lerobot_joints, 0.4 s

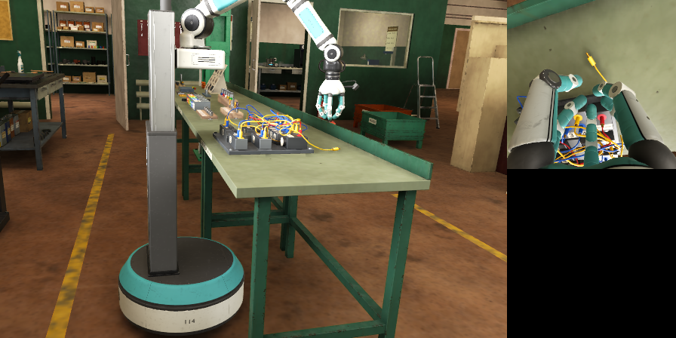R joints 30 51 89 6 37 123, 586 -289 1012, 7 3 -100, -92 -38 -7, 41, tips 0 -37 147, 16 -5 147, 14 19 147, -14 19 147, -15 -5 146. Torso joints 893. Base. Camera -199 -1938 1259, 26 93 -26, 97 -26 4
{"j1.pos": 30.3, "j2.pos": 51.3, "j3.pos": 89.0, "j4.pos": 5.9, "j5.pos": 37.5, "j6.pos": 122.5, "grip.pos": 26, "thumb_x.pos": 0.0, "thumb_y.pos": -36.9, "thumb_z.pos": 146.7, "index_x.pos": 15.7, "index_y.pos": -4.8, "index_z.pos": 146.6, "middle_x.pos": 14.3, "middle_y.pos": 19.5, "middle_z.pos": 147.0, "ring_x.pos": -14.0, "ring_y.pos": 19.1, "ring_z.pos": 147.2, "little_x.pos": -15.1, "little_y.pos": -5.4, "little_z.pos": 146.5, "t1.pos": 893.2, "forward.pos": 0.0, "left.pos": 0.0, "turn_left.pos": 0.0}

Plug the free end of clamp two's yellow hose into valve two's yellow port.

{"j1.pos": 29.9, "j2.pos": 59.5, "j3.pos": 84.5, "j4.pos": 6.1, "j5.pos": 33.4, "j6.pos": 123.3, "grip.pos": 26, "thumb_x.pos": 0.0, "thumb_y.pos": -37.2, "thumb_z.pos": 146.7, "index_x.pos": 16.0, "index_y.pos": -4.9, "index_z.pos": 147.1, "middle_x.pos": 14.1, "middle_y.pos": 19.5, "middle_z.pos": 147.8, "ring_x.pos": -14.3, "ring_y.pos": 19.3, "ring_z.pos": 147.6, "little_x.pos": -14.8, "little_y.pos": -5.3, "little_z.pos": 147.3, "t1.pos": 893.3, "forward.pos": 0.1, "left.pos": 0.0, "turn_left.pos": 0.0}
